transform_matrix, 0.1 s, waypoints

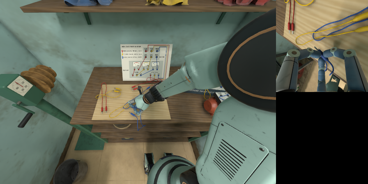R 339 235 959, 11 51 -85, -15 -84 -52, 9, tips 0 -12 131, 12 5 133, -12 5 132. Base. Camera 47 209 1521, 60 -1 -80, -1 -100 0
matrix: 0.982 -0.155 0.106 0.339 -0.187 -0.838 0.513 0.235 0.009 -0.524 -0.852 0.959; gripper: 0.009; thumb: 0.000 -0.012 0.131; index: 0.012 0.005 0.133; middle: -0.012 0.005 0.132
base: 0.000 0.000 0.000

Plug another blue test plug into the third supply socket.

matrix: 0.984 -0.147 0.095 0.339 -0.175 -0.842 0.510 0.235 0.005 -0.519 -0.855 0.958; gripper: 0.000; thumb: 0.000 -0.013 0.131; index: 0.004 0.004 0.128; middle: -0.005 0.005 0.128
